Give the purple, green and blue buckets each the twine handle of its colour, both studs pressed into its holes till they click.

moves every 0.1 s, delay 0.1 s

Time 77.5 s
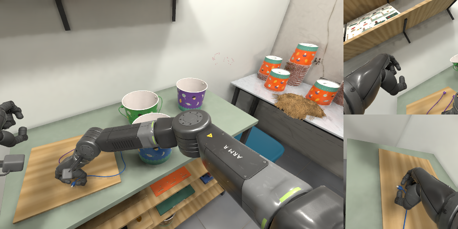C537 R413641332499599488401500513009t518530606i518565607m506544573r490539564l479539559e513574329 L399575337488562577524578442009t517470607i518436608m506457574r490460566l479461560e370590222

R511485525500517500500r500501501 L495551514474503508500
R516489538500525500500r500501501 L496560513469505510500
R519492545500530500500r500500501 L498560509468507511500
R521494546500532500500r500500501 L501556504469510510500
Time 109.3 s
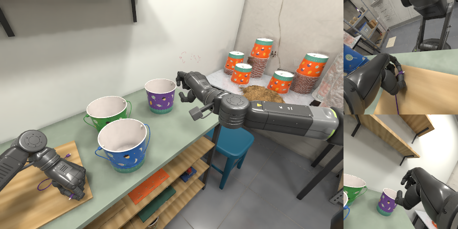C537 R504573382451560563476421557009t517530607i518564608m506543575r490540566l479539560e608559310 L417642321498599488403500523000t518465606i520444608m507455562r490458556l478458551e388594260

L500502499t500502500i499498500
Lt500502499i500498499
Lt500506500i499494499m500500502r500501502l500501501
Li499494500m500501506r500503503
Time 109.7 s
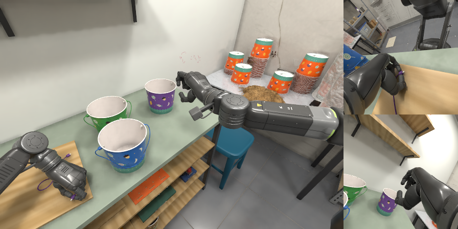C537 R504573382451560563476421557009t517530607i518564608m506543575r490540566l479539560e608559310 L417643321498599488403500522004t518467605i519441607m507455563r490458556l478458551e389595260

Lt500502501m500502507r500501506l500501504
Lm500501507r500501504l501501503
Lm499500506l501501506
L499498499r500499504
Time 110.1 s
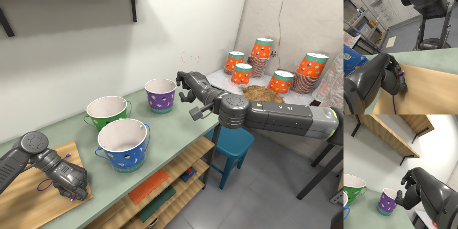C537 R504573382451560563476421557009t517530607i518564608m506543575r490540566l479539560e608560310 L417643321498599488403500522009t518471606i518436608m507457571r490460561l478460554e389595260

R496500496500498499500 L499494499r500499504l501501504
R490503491499497498500 L499488499l500500502
R478507483496494495500 L500478499i500501500m500500501r500500502
R464512474494490491500e483490517 L499465499r500501501l500500501
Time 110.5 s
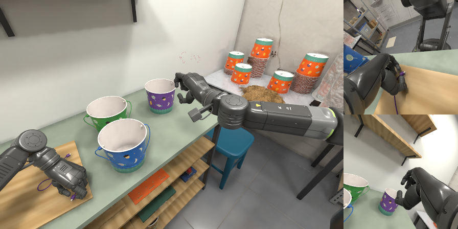C537 R502575380450562560473422557009t517530607i518564608m506543575r490540566l479539560e607559311 L417640321498599488403500522010t518470606i518435608m506457573r490459565l479461559e388594260

R452517467492487488500 L499454499500499500500
R447519464491485486500 L498448500500497500500e490475503
R446520463491485486500 L497454503499491500500e488472501
R447519463491485486500 L494465507500484500500
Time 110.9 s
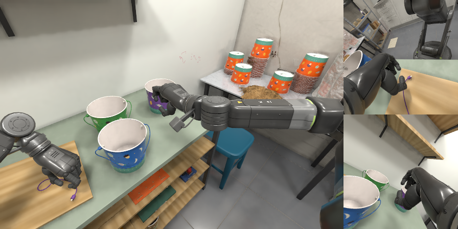C537 R484583368452576544450436558009t517530607i518564608m506543575r490540566l479539560e599556319 L417623321498599489402500520009t518470606i518436608m506457574r490460566l479461560e386588261

R449520463491486486500 L492482509499477500500
R447519462491485486500e447477524 L490491513500471500500e494499495
R445520461490484486500e440474521 L489497515500467500500e490502485
R445520462490484486500e436474517 L488500516501465500500e490506484
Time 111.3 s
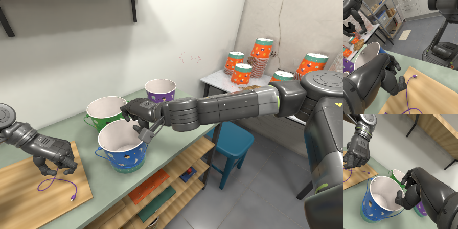C537 R463592353461589524428454552009t517530607i518564608m506543575r490540566l479539560e580548330 L414616326501599487401500486009t518470606i518436608m506457574r490460566l479461560e382583259

R445522461490484485500e430476512 L488500515501464500500e491508483
R445520461491485486500e427476505 L489499515501465500500e493506484
R446520461490485486500 L489498515501465500500e492503485
R446521461490485486500 L489499515500465500500e493503486
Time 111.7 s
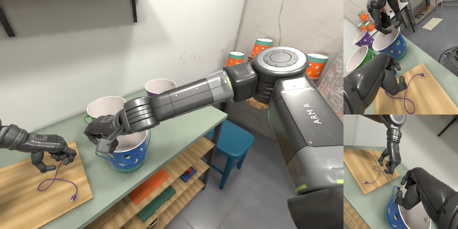C537 R442601337477597505411477540009t517530607i518564608m506543575r490540566l479539560e554538335 L410616333507599490419500441009t518470606i518436608m506457574r490460566l479461560e379585252

R451522464491486487500 L490499516500465500500e494501489
R458525469493488490500 L491499516500465500500
R472529478494492493500 L491499515501465500500
R485533488496495496500 L492498516501465500500
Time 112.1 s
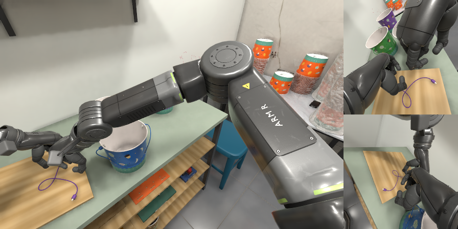C537 R424611324494599491403497524009t517530607i518564608m506543575r490540566l479539560e526536332 L406616340511599494455500411009t518470606i518436608m506457574r490460566l479461560e377585248

R495537495 L492499516500465500500
R500538499 L492499516500465500500
R501537500 L491499515500465501500
R501534499 L491498515500465501500
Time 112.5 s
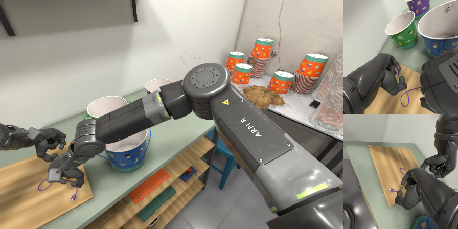C537 R421626322497599488402500521009t517530607i518564608m506543575r490540566l479539560e519546332 L402616346513599500502500400009t518470606i518436608m506457574r490460566l479461560e376585247

R501526499e497524501 L491499515500465500500
R501517499e499520501 L491498516500464500500
R502508500 L492499516500465500500
R502502500 L493498516500467501500
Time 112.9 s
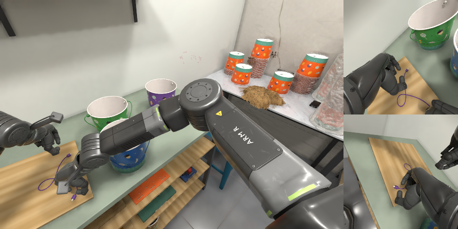C537 R421636321497599488402500521009t517530607i518564608m506543575r490540566l479539560e517555332 L397616353511599506548500412009t518470606i518436608m506457574r490460566l479461560e380586253

L493503513500470501500
L494508511500474501500
L496517508500481500500
L498526505500489500500e510507508
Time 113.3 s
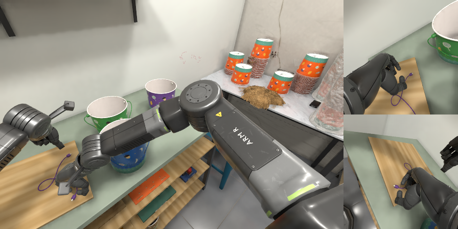C537 R421636321497599488402500521009t517530607i518564608m506543575r490540566l479539560e517556332 L394618358508599510578500438009t518470606i518436608m506457574r490460566l479461560e387586262

L500533501500495500500
L501535499
L502530499
L501521499
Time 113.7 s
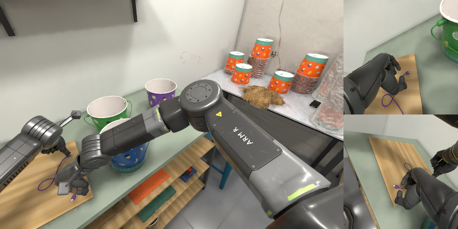C537 R421636321497599488402500521009t517530607i518564608m506543575r490540566l479539560e517556332 L394631359508599510582500443009t518470606i518436608m506457574r490460566l479461560e390590263

L501511500
L501504499
hold
hold
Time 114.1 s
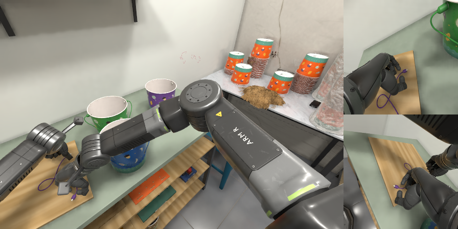C537 R421636321497599488402500521009t517530607i518564608m506543575r490540566l479539560e517556332 L394636359508599510582500443009t518470606i518436608m506457574r490460566l479461560e391593263

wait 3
R502499500 L502498500
R503499500
hold
hold
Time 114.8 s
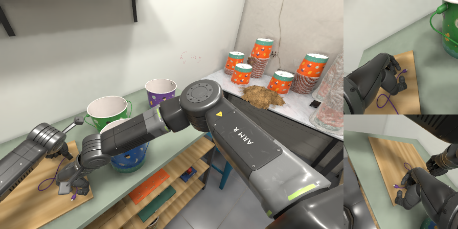C537 R421636322497599488402500521009t517530607i518564608m506543575r490540566l479539560e518556332 L394636359508599510582500443009t518470606i518436608m506457574r490460566l479461560e391593263

hold
R499501499500498500500 L500500502
R497504499500495500500 L498503504500502501500
R495508498500493500500 L496507506499503501500
R495511498500492500500 L496510506499503501500
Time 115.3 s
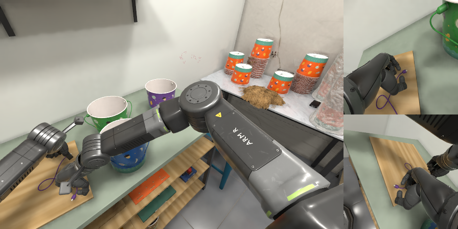C537 R421637322498599488402500519009t517530607i518564608m506543575r490540566l479539560e517557332 L393637360507599510582500442009t518470606i518436608m506457574r490460566l479461560e392593263

R496513498500494500500 L497511505500502500500
R499512499t500503500i500497500 L499511503t500497500i500503500
R500509499t500505500i500495500 L500510500t500495500i501505500
R501506499 L501506500
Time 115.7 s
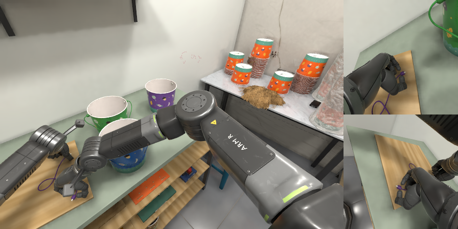C537 R419642321499599488401500511008t517530607i518564608m506543575r490540566l479539560e515563331 L392641362507599509580500440008t518470606i518436608m506457574r490460566l479461560e393594264

R501503499i500495500 L501503499i501505500
Ri500495500 Li500505500
Rt500501500i500497500 Li500503500
Rt501500498i501497498m500500499 Lt500497497i500505497m500500499r500500499l500500499
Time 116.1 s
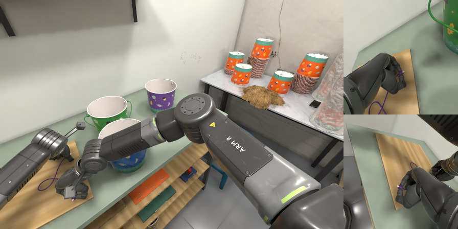C537 R419644321499599488401500511001t517535607i518559608m506543575r490540566l479539560e515564331 L392643362507599510580500440002t518466606i519442608m506457574r490460566l479461560e394595264

R502499500t501507495i502492495m500500497r500500497l500500498 L501499500t501489494i502510493m500500497r500500497l501500497
R502497500t502514491i503486491 L501497500t502484491i503514490
R501490499t502515492m500500497r500500497l501500497 L501490500t502486492m500500497r500500497l501499497
R501483499t502516492i503485491m500500497r500500497 L501483499t502485492i503515491m500500497r500500497l501500497
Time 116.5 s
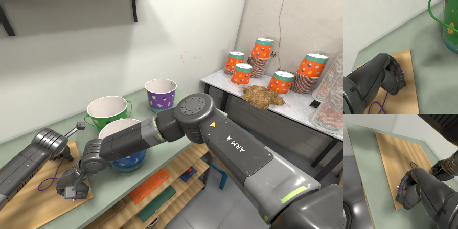C537 R419644321499599488401500511000t518535605i519556607m506543572r490540564l479539558e515564331 L392644362507599509580500440000t518464605i519444607m506457572r490460564l479461557e394595264

R501473499i503485492m500500497r500500497l501500498e502483502 L501472499m500500497l500500498e494487502
R502464499m500500497r500500497l500500498e504476502 L502463499500501501500m500500497r500500497l500500498
R504451502501501501500i503485491m500500497r500500497l500500498e509468503 L503450499502502501500t502485492m500500497r500500497l500500498
R509446506502503503500e516465504 L506444497504503503500
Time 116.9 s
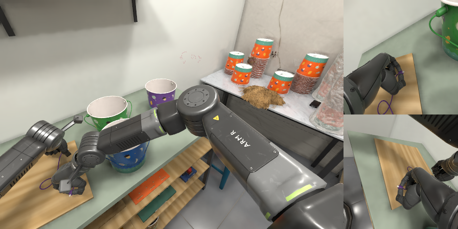C537 R419634321498599488401500511000t518536605i519556607m506544569r490540561l479539555e516558332 L392634362507599510580500440000t518464605i519444607m506457568r491460560l479461555e392591265

R518445516505508508500m500500497r500501497l500501498 L511440493509506506500m500500497r499499498l500499498
R528452525507513511500 L517444489514510510500
R535460531508517514500e552482509 L521451486519513512500
R538465534509519516500i503485490m500501498r499501499l500501498 L523455485521514514500m500499498r500499499l500499499
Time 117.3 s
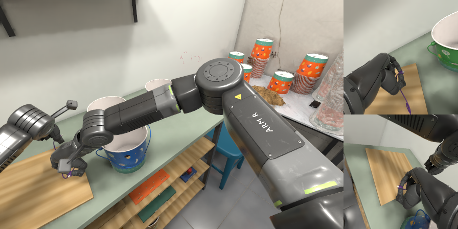C537 R424614327489599495403490520000t518536605i519556607m506544565r491541558l479540553e527542334 L395612361500598521574514434000t518464605i519444607m506457565r490459558l479460552e386585261

R541467537510521518500 L524456484523516515500
R542465540511522519500 L526453484524517516500e483498473
R543465541512523520500m500501499r500501499 L526453483524517516500m500499500r500499499l500499499e484497474
R543464542512523520500 L526453483524517516500e487498476
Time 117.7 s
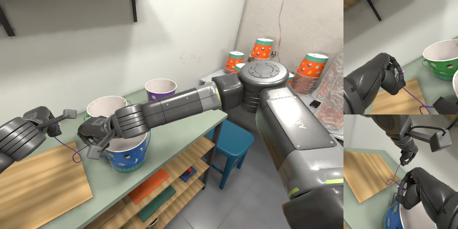C537 R439600342467593515417464543000t518536605i519556607m506545563r490542557l478541551e552547337 L403593356489585551553548431000t518464605i519444607m506456563r490459557l478459551e378585251

R542466540511522519500 L522461485521514513500e490501480
R541467540511521518500 L517468489517511510500
R539469538511521517500 L510481493511507506500
R538470538511521517500e523515493 L505490497506504503500
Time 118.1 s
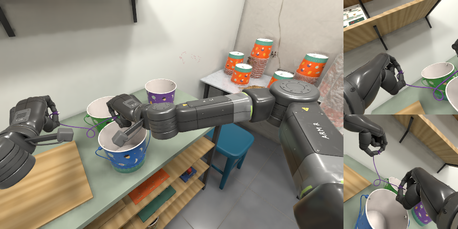C537 R455585360452578541446437556000t518536605i519556607m506545563r490542556l478541551e570557335 L412576351487565575529575440000t518464605i519444607m506455563r490458556l478458551e374585243

R530475530509517514500 L502496499502502501500
R522482522506512510500
R512490511503507506500
hold
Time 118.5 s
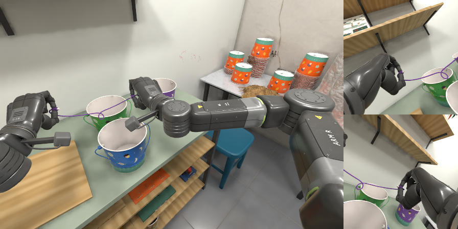C538 R467574372450562560472422557000t518536605i519556607m506545563r490542556l478541551e577561332 L413573351488560579524579443000t518464605i519444607m506455563r490458556l478458551e373585242

hold
hold
R500499499
hold
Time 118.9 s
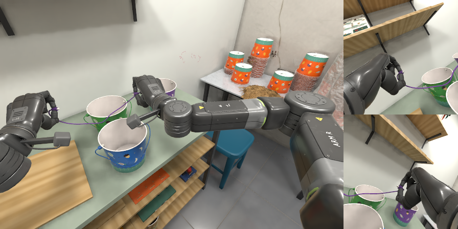C537 R468573374450560562476421557000t518536605i519556607m506545563r490542556l478541551e578562332 L413573350488560579524579443000t518464605i519444607m506455563r490458556l478458551e373585242

L500499498
R499499499
hold
L500499499
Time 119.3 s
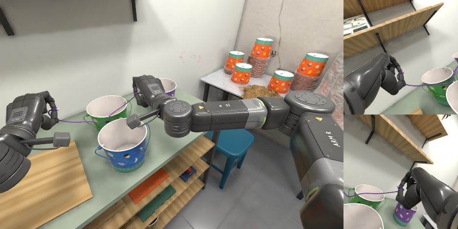C537 R468573374450560562476421557000t518536605i519556607m506545563r490542556l478541551e577562332 L413573350488561579524579443000t518464605i519444607m506455563r490458556l478458551e373585242

hold
hold
L500499499
hold
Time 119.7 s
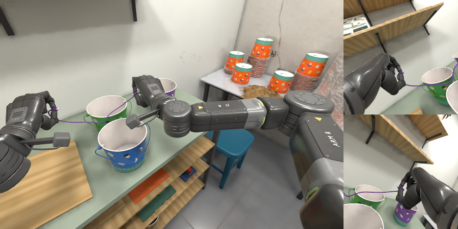C537 R468573374450560562476421557000t518536605i519556607m506545563r490542556l478541551e577562332 L413573350488561579524579443000t518464605i519444607m506455563r490458556l478458551e373585242

hold
hold
hold
hold
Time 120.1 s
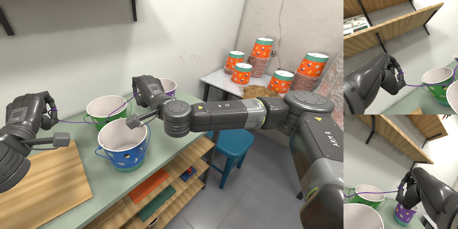C537 R468573374450560562476421557000t518536605i519556607m506545563r490542556l478541551e577562332 L413573350488561579524579443000t518464605i519444607m506455563r490458556l478458551e373585241

hold
B500499500
B503495500
B508487500
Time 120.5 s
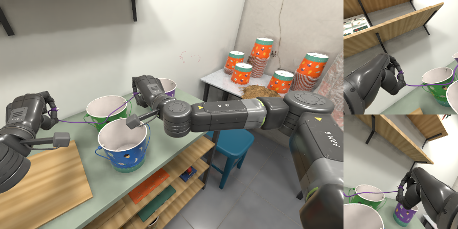C537 R468573374450560562476421557000t518536605i519556607m506545563r490542556l478541551e577562332 L413573350488561579524579443000t518464605i519444607m506455563r490458556l478458551e373585242

R502499500 B513477500
R503500503500500500500 B518467500
R505501504 B523459500
B528452500
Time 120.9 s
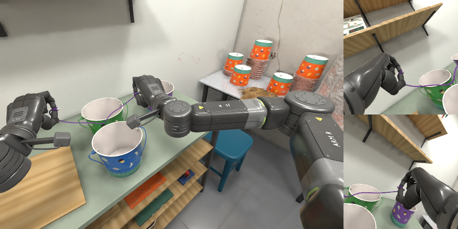C537 R469573374451560563476421556000t518536605i519556607m506545563r490542556l478541551e579562333 L414573351488560579525579443000t518464605i519444607m506455563r490458556l478458551e374585243

B531446500
B533443500
B534440500
B535439500
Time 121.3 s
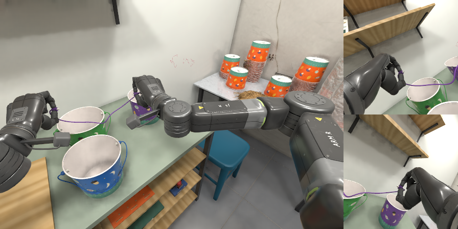C537 R468573374451560563476421556000t518536605i519556607m506545563r490542556l478541551e577562332 L413573350488561579524579443000t518464605i519444607m506455563r490458556l478458551e373585242

B535438500
B534440501
B531446501
B528451500
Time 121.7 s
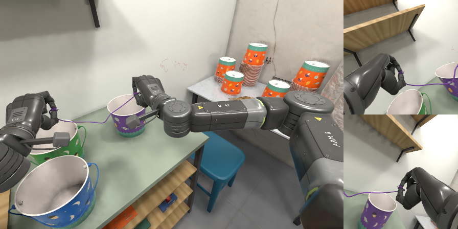C538 R468573374450560563476421557000t518536605i519556607m506545563r490542556l478541551e577562332 L413573350488561579524579443000t518464605i519444607m506455563r490458556l478458551e373585241

B524458500
B519466500
B514475500
B509484500
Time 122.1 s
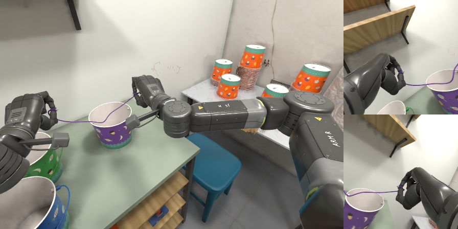C538 R468573373450560563476421557000t518536605i519556607m506545563r490542556l478541551e576562331 L413573350488561579524579443000t518464605i519444607m506455563r490458556l478458551e372584240

hold
Rt503515493i504484489r500501500l500501500
hold
hold
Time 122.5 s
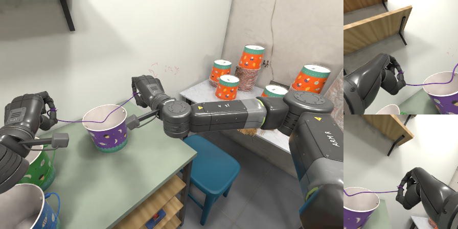C538 R468573373450560563476421556000t518536605i519556607m506545563r490542556l478541551e576562331 L413573350488561579524579443000t518464605i519444607m506455563r490458556l478458551e372584240

hold
hold
hold
hold
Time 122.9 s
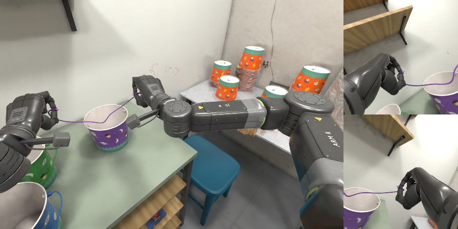C537 R468573374450560563476421556000t518536606i519556607m506545563r490543556l478542551e577562332 L413573350488561579524579443000t518464605i519444607m506455563r490458556l478458551e373585242

hold
hold
hold
hold
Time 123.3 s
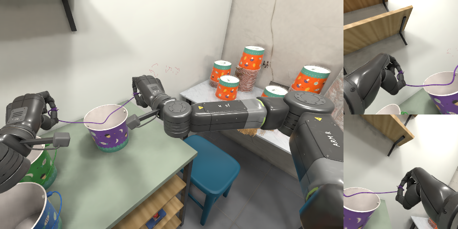C537 R468573374450560563476421556000t518536606i519556607m506545563r490543556l478542551e577562332 L413573350488561579524579443000t518464605i519444607m506455563r490458556l478458551e373585242

hold
R501505502497498499500 L503505499498498498500
R501512506494496497500 L507513499494496496500
R503525514489493493500 L513525500489492493500
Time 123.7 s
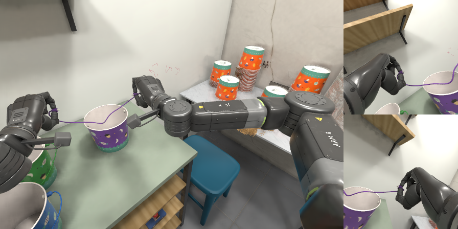C537 R468575375450562560474423558000t518536606i519556607m506545563r490543556l478542551e578562332 L414575350488562577527577442000t518464605i519444607m506455563r490458556l478458551e373585242

R503536520484489490500 L518535501484488490500
R503546527479487487500e502484499 L521546503480485487500e526513536
R501549529477486486500e490474504 L521549504478484486500e529512536
R496538527480489488500e478466507 L512539507480488487500
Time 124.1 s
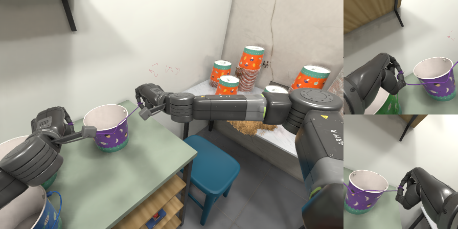C538 R469591382454581537455443569000t519536606i519556607m506545563r490543556l478542551e579559331 L420591351487580559547557433000t518464605i519444607m506455563r490458556l478458551e380589252

R491525523483492490500e466460508 L502526511484492489500e513502515
R488516520486495491500e456456507 L493517513487495490500e511499514
R486510519489498492500e452462505 L489512515489497492500
R486506520492500492500e455476503 L487508517490499493500
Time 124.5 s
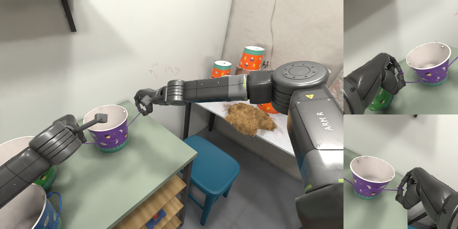C538 R466603391463592512441467573000t519536606i519556607m506545563r490543556l478542551e567545334 L421603354495592539562534429000t518464605i519444607m506455563r490458556l478458551e388591260

R484502519493501493500 L485503518492500493500
R483504518492501493500 L485505519492500493500
R480509520490500492500 L483509522491500492500
R478514521490499492500 L482512524491500492500
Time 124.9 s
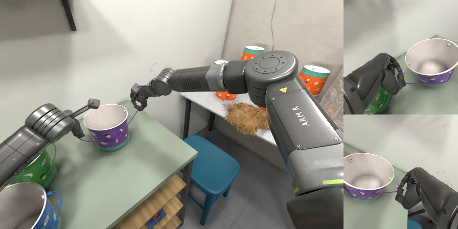C538 R460605399472596502439481577000t519536606i519556607m506545563r490543556l478542551e552541336 L416605362504596527564518426000t518464605i519444607m506455563r490458556l478458551e390589265

R482516515493499495500t501515492 L485514520494500495500
R488515509 L490513513
R494509504 L495510506
R497505501501501500500 L499506502
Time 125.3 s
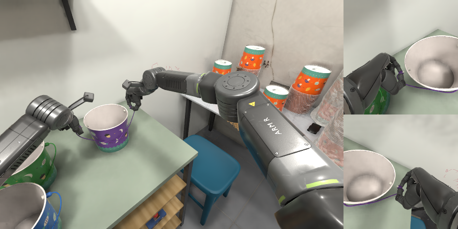C538 R454611404478597493437492577000t519536606i519556607m506545563r490543556l478542551e538553336 L411611369510598519565508425000t518464605i519444607m506455563r490458556l478458551e394587268

R499501500
Lt502486493i503516490r500499500
hold
hold
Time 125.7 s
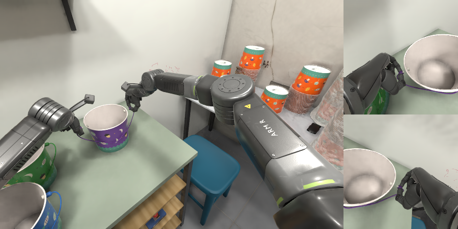C538 R453612405478597494438491578000t519536606i519556607m506545563r490543556l478542551e535554336 L411613370510597520565509425000t518464605i519444607m506455563r490457556l478458551e394588269

hold
hold
hold
R501498498
hold
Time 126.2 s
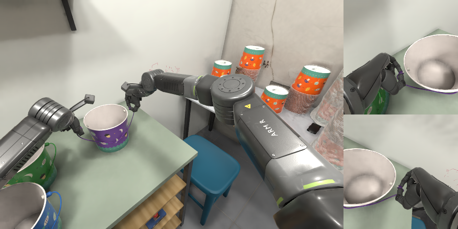C538 R453612405478597494438491578000t519536606i519556608m506545563r490543556l478542551e535554336 L411613370510597520565509425000t518464605i519444607m506455563r490457556l478458551e394588269

L500498498
hold
hold
hold
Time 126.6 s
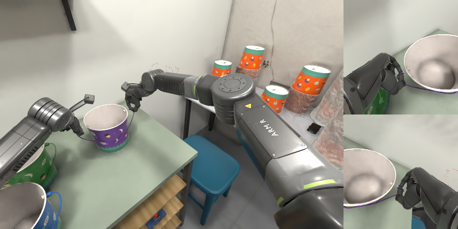C538 R453612405478597494438491578000t519536606i519556608m506545563r490543556l478542551e536554336 L411612369510597520565509425000t518464605i519444607m506455563r490457556l478458551e394588269

R499498497 L501499500500499499500
R498498495 L502499501500498499500
R497498493 L503499503500497500500
R496498493t500515492i504484487 L503498503500497501500
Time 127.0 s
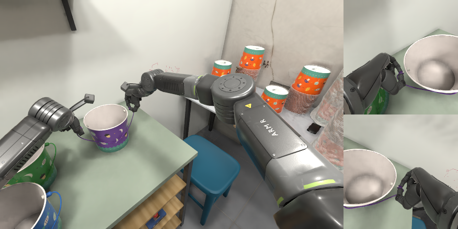C538 R453612404478597494438491578000t519536606i519556608m506545563r490543556l478542551e536554336 L411612370510597520566508426000t518464605i519444607m506455563r490457556l478458551e395588269

R496498494 L504498503
R496498495
L502499500
R499499497 L501499500
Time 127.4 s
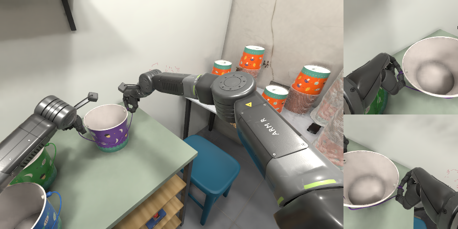C538 R451612402478597494438491578000t519536606i519556608m506545563r490543556l478542551e535553336 L412612371509598520568509427000t518464605i519444607m506455563r490457556l478458551e397587271

L501500500
R500500498 L500501500
R499501499 L500502500
R499502499
